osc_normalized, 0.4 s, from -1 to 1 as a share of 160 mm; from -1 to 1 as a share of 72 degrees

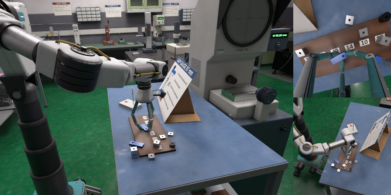R 532 -116 22, 0 0 -100, -70 -72 0, 28, tips 0 -19 200, 18 11 200, -18 11 200. Base. Camera 422 -883 498, 14 91 -38, 99 -17 -3

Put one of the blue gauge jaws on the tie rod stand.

[0.000, 0.000, 0.000, 0.000, 0.000, 0.000, 0.89, 0.000, 0.051, -0.026, -0.071, -0.042, -0.032, 0.072, -0.042, -0.032, 0.000, 0.000, 0.000]
